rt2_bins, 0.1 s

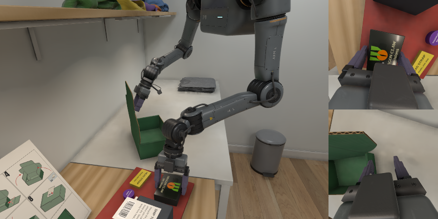R 424 -190 120, 50 10 -86, 6 -99 -8, 58. L 393 334 30, 15 21 -97, 81 -58 0, 88. Base. Camera 553 844 582, -25 -87 -42, -96 28 -3

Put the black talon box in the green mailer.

0 128 128 128 128 128 128 97 128 128 128 128 128 128 25 128 128 128
